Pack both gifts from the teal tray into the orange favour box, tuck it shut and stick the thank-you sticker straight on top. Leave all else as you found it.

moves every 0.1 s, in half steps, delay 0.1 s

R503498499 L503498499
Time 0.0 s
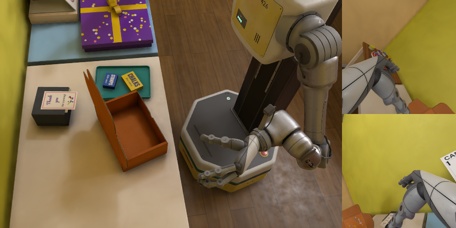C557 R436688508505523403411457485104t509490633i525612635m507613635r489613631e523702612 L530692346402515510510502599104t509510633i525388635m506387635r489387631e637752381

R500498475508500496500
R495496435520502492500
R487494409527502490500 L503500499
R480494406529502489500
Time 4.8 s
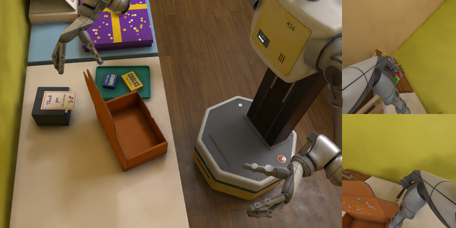C557 R438698424522577440406500466104t509490633i525612635m506613635r489613631e493635538 L560701329401515503503502600104t509510633i525388635m506387635r489387631e664761373

hold
L502498501
Li498500500m499513500r500505501
Li495500500m499542489r499529498
Li493500500m499560463r499563474
Li494500500m501549448r501562447
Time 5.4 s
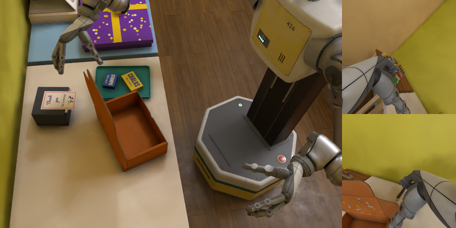C557 R438698424522577440406500466104t509490633i525612635m506613635r489613631e493635538 L560701329401515503503502600092t509510633i522388635m506416631r487406631e664761373

Li496500500m501523458r505535447
Lr503509469
Lm500501494r499501488
Lr500501494
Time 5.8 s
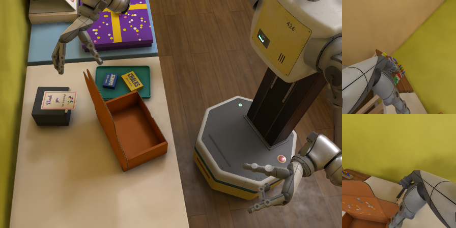C557 R438698424522577440406500466104t509490633i525612635m506613635r489613631e493635538 L560701329401515503503502600074t509510633i517388634m506452582r490456577e664761373

hold
Ri498500500m499486499r500495501
Ri495500500m498458489r499471498
Ri493500500m499440463r499437474
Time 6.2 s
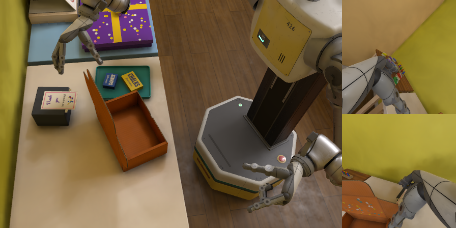C557 R438698424522577440406500466102t509490633i524612635m506605635r489610632e493635538 L560701329401515503503502600073t509510633i516390635m506453581r490457571e664761373

Ri494500499m501451449r501438447
Rm502476458r505465447
Rm501495479r503491469
Rr499499488
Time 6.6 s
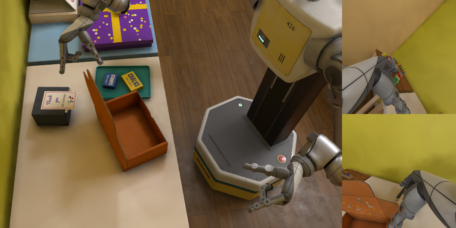C557 R438698424522577440406500466072t509490633i517608636m506547584r490544579e493635538 L560701329401515503503502600073t509510633i516390635m506453581r490457571e664761373

Rr500499494
R507508509502498501500t500505501i499500500
R522530529507496505500t501508501i499497500
R540552548510492507500t502510501i500493500
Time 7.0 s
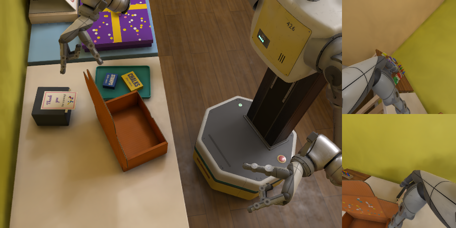C557 R438699425522577440406500466070t509491633i517607636m506547581r490543572e493635539 L560701329401515503503502600073t509510633i516390635m506453581r490457571e664761373

R553568560514490508500t502510500i500491500
R559572560515488506500
R563576555515488506500t500507501i500494501m500500499r500501499
R568576551515488506500t500499500i500502500r500501500
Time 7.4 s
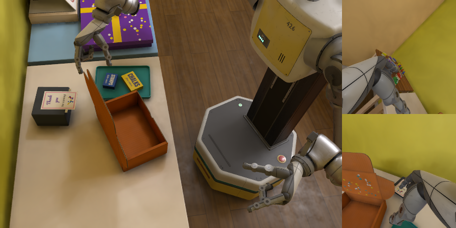C557 R449713437521584450409499459053t511504634i516598636m506547581r490543571e495645552 L560701329401515503503502600073t509510633i516390635m506453581r490457571e664761373

R568576549517488507500t500501499i500500499e507532535
R571574548515488506500t500500499r500500501e507528529
R574572545515488506500t500502499i500498499
R568570540514490504500t500508500i500493500
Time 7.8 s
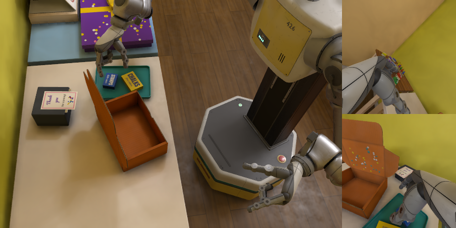C557 R463729448520590461412498452051t511505634i516597635m506547580r490544571e497652560 L560701329401515503503502600073t509510633i516390635m506453581r490457571e664761373

R553564529510492502500t500501500i500498500
R534552517506496501500
R517528507
R506506501502498501500
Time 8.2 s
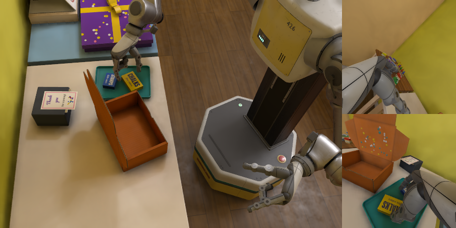C557 R472741453519592467414500448046t512508634i516594635m506547580r490544571e497657562 L560701329401515503503502600073t509510633i516390635m506453581r490457571e664761373

hold
hold
hold
hold
hold
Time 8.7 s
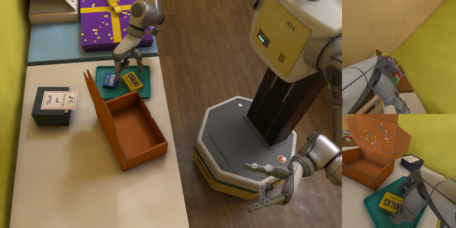C557 R473742453519593468415500447048t511507634i516595635m506547580r490544571e496658562 L560701329401515503503502600073t509510633i516390635m506453581r490457571e664761373

R502496501
hold
hold
hold
R504518500t501503500i500496500
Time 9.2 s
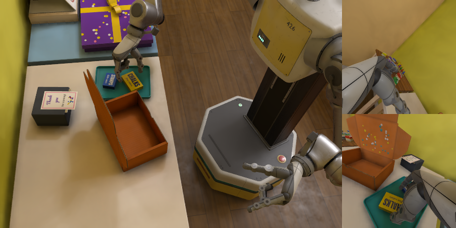C557 R473742453519593468415500447048t511507634i516595635m506547580r490544571e496658562 L560701329401515503503502600073t509510633i516390635m506453581r490457571e664761373

R505536498t501506500i500493500
R505540498t502509500i500490500m500500501
R503528499t502511500i500489500
R503514499t502510500i500495500
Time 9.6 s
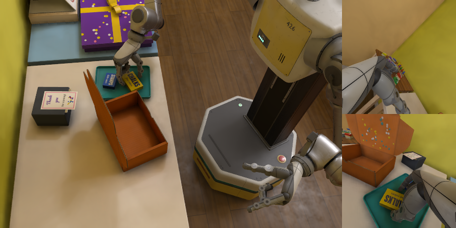C557 R473749453520593468415500447035t513515634i516585635m506547580r490544572e495663561 L560701329401515503503502600073t509510633i516390635m506453581r490457571e664761373

Ri500495500
Rt499498500i500498500m500500499
Rt499502500i500492499m500500497r500500498
Rt500507499i501488498m500500496r500500497
Rt500509499
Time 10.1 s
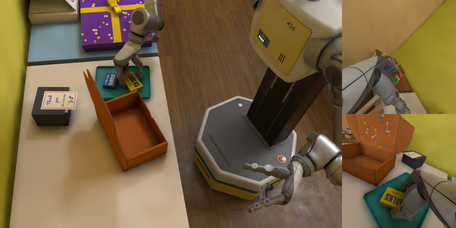C557 R473749452519593468415500447031t513517634i516581635m507547578r490544570e495664561 L560701329401515503503502600073t509510633i516390635m506453581r490457571e664761373

R504494502t500512499i501489499m500500497r500500497
R502474496t500512499i501489499m500500497r500500497
R499448491498502499500t500512499m500500497r500500497e502458490
R497422477t500511498m500500497r500500497
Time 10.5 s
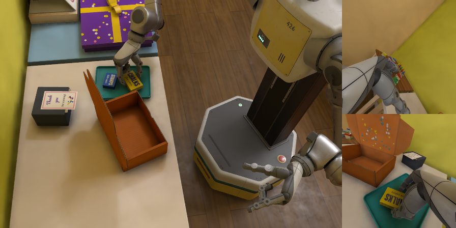C557 R473745452520593468415500448030t513518634i516581635m507547574r490544566e495660561 L560701329401515503503502600073t509510633i516390635m506453581r490457571e664761373

R494410463500502500500t500511498i501488498m500500497r500500497
R497414446500502500500t500511498m500500497r500501497
R501430431500504500500t500511499m500500497r500501497
R508452414t500511499m500500497
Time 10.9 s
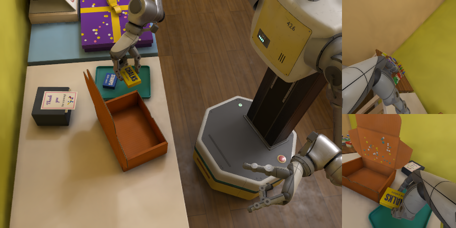C557 R472728441519592467414500449030t513518634i516581635m507547570r490545562e494649553 L560701329401515503503502600073t509510633i516390635m506453581r490457571e664761373

R514472402502502501500t500511498m500501497r499501498e469480404
R516492396502502501500t500512498e469492395
R516506396502504501500t500512498r499502499e471506390
R517520399t500512499e474524393
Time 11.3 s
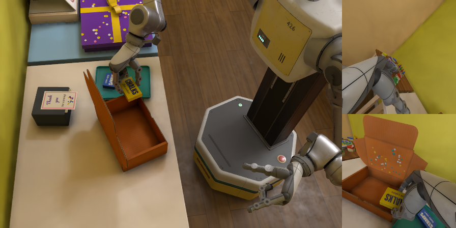C557 R475726420519593468413501451031t513518634i516580635m507548568r489546560e488647533 L560701329401515503503502600073t509510633i516390635m506453581r490457571e664761373

R516528400t500511499e479532397
R519540406499502502500t500511499e483542402
R519546410t500512498e489548404
R521552415497504501500t500512498e494556408
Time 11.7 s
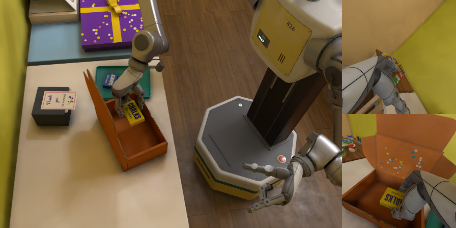C557 R478734400518593469412501452031t513517634i516580635m507548568r488547560e485654512 L560701329401515503503502600073t509510633i516390635m506453581r490457571e664761373

R520556424t500512498e498558419
R517554440t500511498e500560433
R513548460t500511498e502550455
R509538480497502501500t500512499e501542477
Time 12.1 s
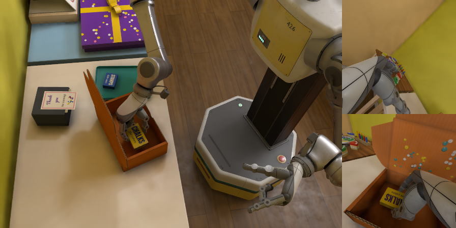C557 R481743387518593468412501453031t513517634i516580635m507548568r488547560e484662500 L560701329401515503503502600073t509510633i516390635m506453581r490457571e664761373

R505530493t500512499e501534487 Le496502498
R501514498t500512499e500516496 L501496503
Rt500512498 Le503494508
Rt500512498
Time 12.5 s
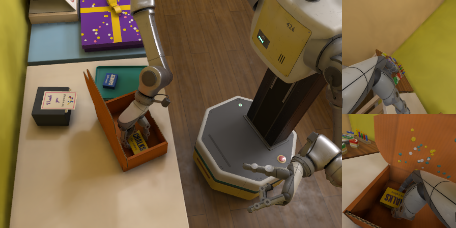C557 R482749385518593467411501454031t513517634i516580635m507548568r488547560e485668496 L560702329401515503503502600073t509510633i516390635m506453581r490457571e664762372

Rt500512498
Rt500511498
Rt500511498
Rt500511499
R500498504t500512499
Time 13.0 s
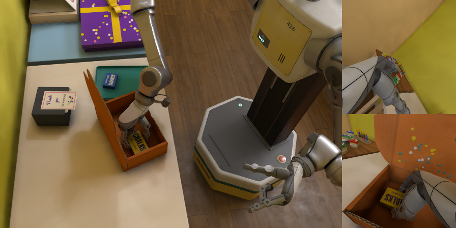C557 R482749385518593467411500454031t513517634i516580635m507548568r488547560e485668496 L560701329401515503503502600073t509510633i516390635m506453581r490457571e665761373

Rt500512499
Rt500512498
Rt500512498
Rt499512498
Rt500506499i501494499
R501502503t500500501i500499500
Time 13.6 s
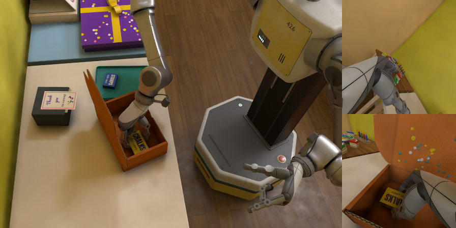C557 R482749385518593467411500454031t513517634i516580635m507548568r488547560e485668496 L560701329401515503503502600073t509510633i516390635m506453581r490457571e665761373

Rt500499500i500501500
hold
Rt500500499i500501500
Rt500499500i500501500
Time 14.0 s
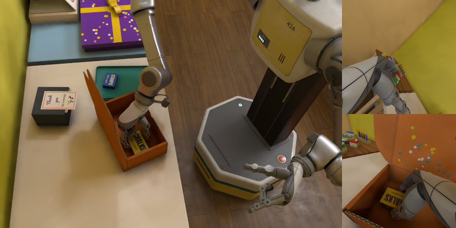C557 R482749385518593467411500454034t513515634i516582635m507548568r488547560e485669496 L560701329401515503503502600073t509510633i516390635m506453581r490457571e665761373

R499496502t499496500i500506500m500500501
R499492502t499492500i500510500m500499506r500498505
R497478512500502500500t499494500m500498508r500499505
R493458527500506500500t499498500m500498508r500499506
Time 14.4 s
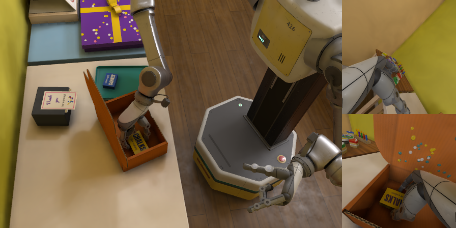C557 R482749385518593467411500454042t512510634i516589636m507548571r489546563e484667497 L560701329401515503503502600073t509510633i516390635m506453581r490457571e665761373

R483440549502512501500m500500506r501499506
R471436573502516501500m500501504e498444560
R464440589503520499500m500501503r500498504e501446570
R461446596504522500500r500499502e504450578
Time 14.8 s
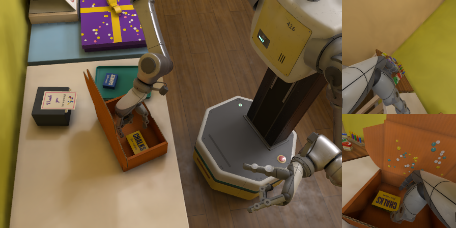C557 R477737396514593466407500462044t512509634i516592635m507547579r489544570e484657509 L560701329401515503503502600073t509510633i516390635m506453581r490457571e665761373

R459454600504522500500e508456573
R458466604506524501500e511460576
R457478606506524501500e512472568
R455494605509526499500e511484566
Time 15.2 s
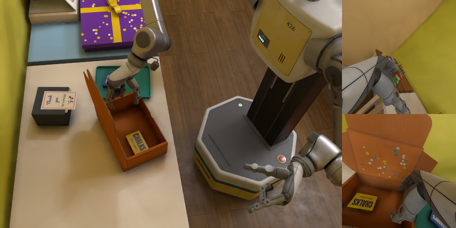C557 R469729417508594467402501478044t512510634i516592635m507547580r489543571e486649525 L560701329401515503503502600073t509510633i516390635m506453581r490457571e664761373

R455510605509526499500e511492561
R456524603511526500500
R459532602513528501500
R462536599513528501500e507510535
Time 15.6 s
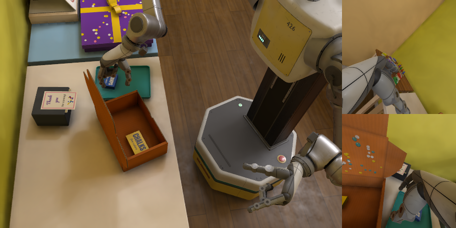C557 R460731435503596471400502494044t512510634i516592635m507547580r489543571e488649535 L560701329401515503503502600073t509510633i516390635m506453581r490457571e664761373

R469540582512526503500
R478542556510520502500
R489536530508512501500
R497518512
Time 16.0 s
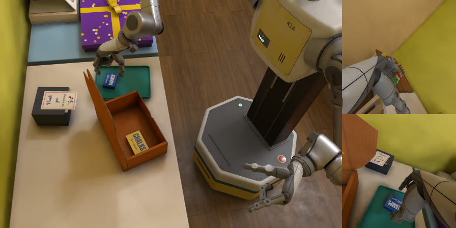C557 R453739452498597478401500512044t512510634i516592635m507547580r489543571e488652541 L560701329401515503503502600073t509510633i516390635m506453581r490457571e665761373

hold
hold
hold
hold
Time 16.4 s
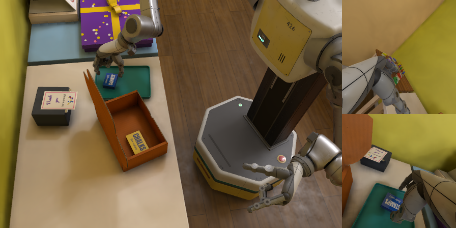C557 R453742454497598480401500514044t512510634i516592635m507547580r489543571e488653540 L560701329401515503503502600073t509510633i516390635m506453581r490457571e664761373

hold
R503500499
hold
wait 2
R502516501t500502500i500497500
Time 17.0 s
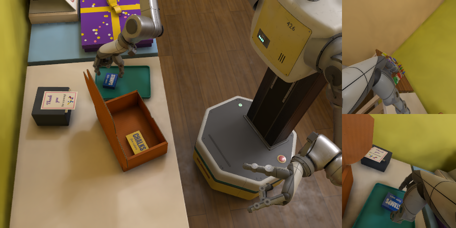C557 R453742453497598480401500514044t512510634i516592635m507547580r489543571e488653540 L560701329401515503503502600073t509510633i516390635m506453581r490457571e664761373

R503534499t501505500i500493500
R501538498t501508500i500490500
R500526500t501510500i500489500e495514487
R502514501t501509500i500495500
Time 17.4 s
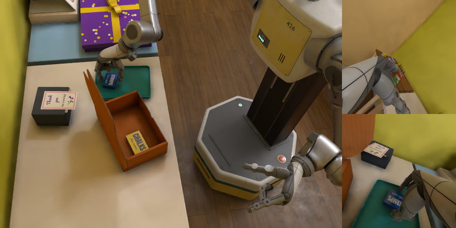C557 R453748453497598480401500514034t513515634i516584636m507547580r489543571e487657539 L560701329401515503503502600073t509510633i516390635m506453581r490457571e664761373

Rt501507500i500495500
Rt499497500
Rt499500500i501493499m500500499r500500499
Rt499505499i501489498m500500496r500500497
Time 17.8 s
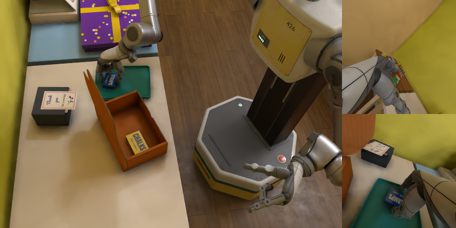C557 R453749453497598480401500514028t513519634i516579636m507547580r489543571e487657538 L560701329401515503503502600073t509510633i516390635m506453581r490457571e664761373

Rt500508499i501489498
Rt501512498i501488498m500500497r500500497
Rt501512498m500500497r500500497
R502494501t501512498m500500497r500500497 L497498501498502499500t501496501i500502501
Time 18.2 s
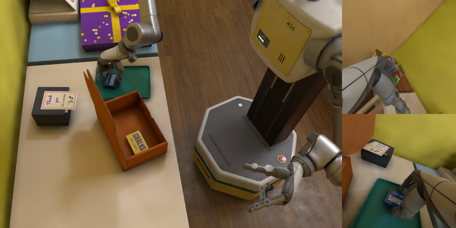C557 R453749453497598480401500514026t514520634i517576635m507547576r489543568e487657538 L560701329401515503503502600073t509510633i516390635m506453581r490457571e664761373

R503474493500494500500t501511499m500500497r500500497 L469498496496512494500t501493501i500505501
R508448482498488499500t500511499i501488498m500500497r500501497 L438498493493522486500t502490500i500508500
R517432460498476499500t500511499m500500497r500501497 L418498498490528483500t502490500i500510500
R523428440500468500500t501512498m500500497r500501497e505456483 L414494509489528480500t502490500i500510500
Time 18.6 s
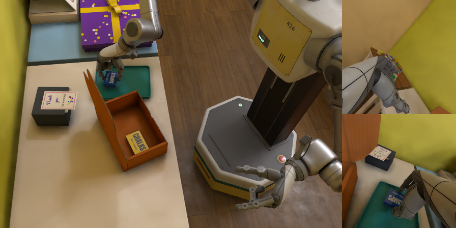C557 R454743450499598479400500508026t513520634i516576635m507547572r489544564e487655539 L552702329403521512514505599060t510501634i516397636m506453581r490457571e662758365

R527430431500462500500t500512498m500501497e505454474 L412490517490528478500t502490500i500510500e438450417
R531436428501462498500t500511498i501489497r500501498e504460469 L410488522490528478500t502489500i500510500e427446421
R534448421499462497500t500510498m500501498e500470459 L408490522488528477500t502489500i500510500e423444426
R537458414498462499500t500510499i501490498r500502499e499476447 L408488522488528477500t502489500i500511500e419440430
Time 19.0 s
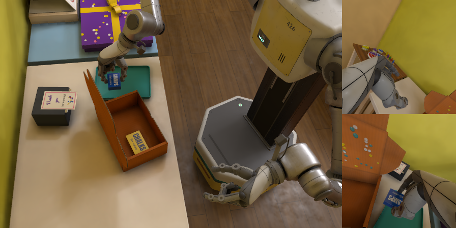C557 R461728433506598480402501478026t513519634i516575635m507548568r489545561e488644532 L531701333413538530536509593039t512487634i517411636m506453581r490457571e647745345

R540476406500464500500t501512498e493488434 L410488522488528477500t502490500i500511500e413440439
R543494405500466500500t501513498e492502427 L409488524488528477500t501492500i499511500e408440450
R539516414500466500500t501512498i502489498e490516431 L407488523488528477500t501493500i500506499e404440459
R531534428497466501500t500511498e488530441 L407488525488528477500t500498500e399438468
